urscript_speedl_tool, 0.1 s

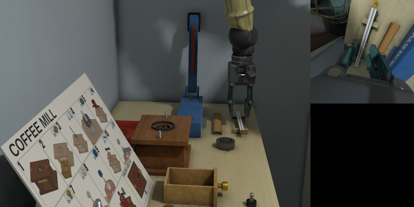R 259 450 1359, 0 100 0, -100 0 9, 34. Camera 504, 0 30 95, 100 1 0

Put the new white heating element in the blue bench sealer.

speedl(in_tool([-0.002, 0.002, 0.050, 0.00, 0.00, 0.00]), a=5)
rq_move(177)
